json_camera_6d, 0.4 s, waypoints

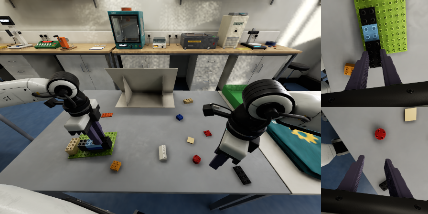R 196 179 374, 0 75 66, 61 -53 59, 45. L -263 135 463, -1 75 66, -9 -66 75, 25. Base. Head 16 41. Camera 497, 0 -76 -66
{"right": {"position": [0.196, 0.179, 0.374], "rotation": [-0.790, -0.407, 0.459, 0.613, -0.525, 0.590], "gripper": 0.045}, "left": {"position": [-0.263, 0.135, 0.463], "rotation": [-0.996, 0.056, -0.073, -0.092, -0.657, 0.749], "gripper": 0.025}, "base": [0.000, 0.000, 0.000], "head": [0.278, 0.720]}

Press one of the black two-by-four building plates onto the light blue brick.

{"right": {"position": [0.194, 0.178, 0.378], "rotation": [-0.795, -0.395, 0.461, 0.607, -0.524, 0.598], "gripper": 0.045}, "left": {"position": [-0.265, 0.136, 0.466], "rotation": [-0.996, 0.055, -0.063, -0.084, -0.650, 0.755], "gripper": 0.000}, "base": [0.000, 0.000, 0.000], "head": [0.260, 0.720]}
